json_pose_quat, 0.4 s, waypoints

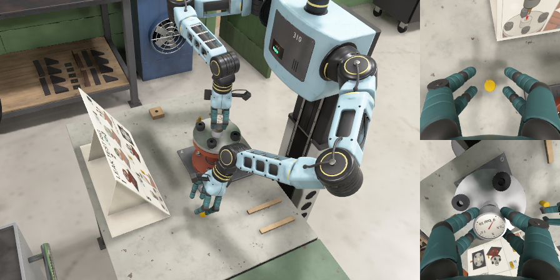R 326 -20 213, 0 0 -100, 44 90 0, 31, tips 18 -24 130, 19 24 131, -19 23 130, -19 -24 131. L 471 164 68, 40 -7 -91, -17 -98 0, 43, tips 18 30 131, 19 -30 131, -19 -30 131, -19 30 131. Base. Camera 817 791 1073, -35 -61 -71, -90 44 6
{"right": {"position": [0.326, -0.020, 0.213], "rotation": [0.001, 0.228, 0.974, -0.001], "gripper": 0.031, "thumb": [0.018, -0.024, 0.130], "index": [0.019, 0.024, 0.131], "middle": [-0.019, 0.023, 0.130], "ring": [-0.019, -0.024, 0.131]}, "left": {"position": [0.471, 0.164, 0.068], "rotation": [0.020, 0.975, -0.084, 0.207], "gripper": 0.043, "thumb": [0.018, 0.030, 0.131], "index": [0.019, -0.030, 0.131], "middle": [-0.019, -0.030, 0.131], "ring": [-0.019, 0.030, 0.131]}, "base": [0.000, 0.000, 0.000]}

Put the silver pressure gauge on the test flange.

{"right": {"rotation": [0.000, 0.664, 0.748, -0.003], "gripper": 0.016, "thumb": [0.018, -0.014, 0.128], "index": [0.020, 0.007, 0.126], "middle": [-0.018, 0.007, 0.124], "ring": [-0.018, -0.007, 0.125]}, "left": {"position": [0.474, 0.164, 0.036], "rotation": [0.018, 0.974, -0.088, 0.208], "gripper": 0.044, "middle": [-0.019, -0.031, 0.131], "ring": [-0.019, 0.031, 0.131]}}
